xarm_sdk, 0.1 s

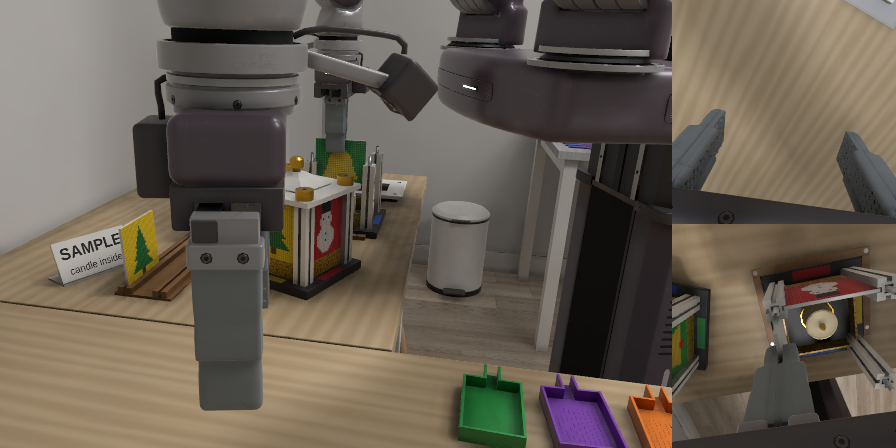R 298 -100 142, -1 0 -100, -27 -96 1, 2. L 398 504 154, 0 0 -100, 0 100 0, 94. Base. Camera 372 799 314, -8 -94 -32, -100 8 3
right.set_servo_cartesian([297.9, -100.4, 142.2, 179.6, 0.7, -15.6])
right.set_gripper_position(16)
left.set_servo_cartesian([397.6, 503.5, 154.3, -179.9, -0.1, 180.0])
left.set_gripper_position(850)
base.move(0.0, 0.0, 0.0)

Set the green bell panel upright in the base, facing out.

right.set_servo_cartesian([298.1, -100.5, 116.8, 179.8, 0.4, -15.6])
right.set_gripper_position(0)
left.set_servo_cartesian([397.6, 503.5, 154.2, -179.9, -0.1, 180.0])
